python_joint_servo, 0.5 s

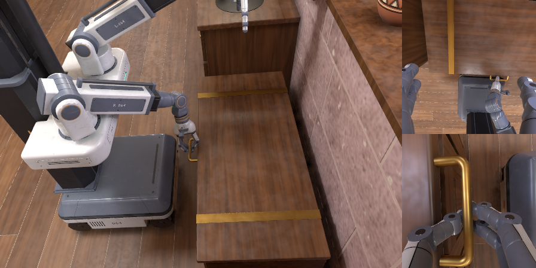R joints -30 59 16 -22 -66 -139, 400 -62 429, 10 -33 -94, -99 -1 -11, 0, tips 0 -7 143, 12 1 145, -12 -2 143. L joints -1 115 244 0 -115 91, 653 155 918, 0 0 -100, 0 -100 0, 126, tips 0 75 145, 12 -74 147, -12 -74 147. Torso joints 373. Camera 561 -920 1528, -8 65 -76, 99 0 -10
right.servo_j([-0.529, 1.033, 0.016, -0.382, -1.144, -2.421])
right.gripper.move(0.000)
right.move_thumb(0.000, -0.007, 0.143)
right.move_index(0.012, 0.001, 0.145)
right.move_middle(-0.012, -0.002, 0.143)
left.servo_j([-0.025, 2.008, 0.244, 0.001, -2.008, 1.596])
left.gripper.move(0.126)
left.move_thumb(0.000, 0.075, 0.145)
left.move_index(0.012, -0.074, 0.147)
left.move_middle(-0.012, -0.074, 0.147)
torso.move(0.373)

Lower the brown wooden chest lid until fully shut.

right.servo_j([-0.542, 1.005, 0.014, -0.401, -1.109, -2.384])
right.move_thumb(0.000, 0.012, 0.133)
right.move_index(0.012, -0.013, 0.137)
right.move_middle(-0.012, -0.013, 0.137)
